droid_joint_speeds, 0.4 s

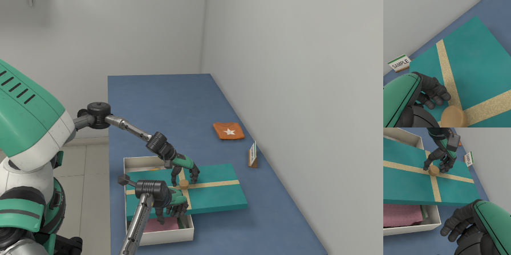R joints 107 59 -82 125 90 -64 18, 442 -81 215, 1 0 -100, 64 77 1, 28, tips 15 25 124, 21 68 125, 4 68 125, -12 68 122, -27 70 110. L joints 84 55 -76 114 48 -77 65, 556 182 113, 3 0 -100, -99 -10 -3, 60, tips 15 -9 125, 21 -84 126, 4 -84 125, -12 -85 122, -28 -87 109. Torso joints 209. Base. Camera 310 -812 990, 21 83 -52, 98 -21 7

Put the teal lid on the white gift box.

[0.00, 0.00, 0.00, 0.00, 0.00, 0.00, 0.00, 0.71, 0.000, 0.000, 0.000, 0.000, 0.000, 0.000, 0.000, 0.000, 0.000, 0.000, 0.000, 0.000, 0.000, 0.000, 0.000, -0.03, 0.00, -0.02, -0.01, -0.04, 0.03, 0.02, 0.37, 0.000, 0.000, 0.000, 0.000, 0.000, 0.000, 0.000, 0.000, 0.000, 0.000, 0.000, 0.000, 0.000, 0.000, 0.000, 0.000, 0.000, 0.000, 0.000]
